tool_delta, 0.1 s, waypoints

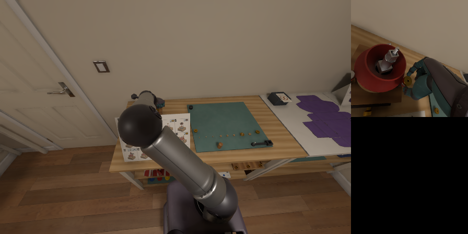R -129 599 576, 0 100 1, 30 0 95, 18, tips 12 24 124, 18 69 125, 7 45 69, -10 41 62, -22 41 56. Base. Camera 759, 0 76 65, 100 0 0

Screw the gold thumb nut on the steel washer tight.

R499500500500500500490t485508500i514492500m500500499r500500500l501500500 B500500500
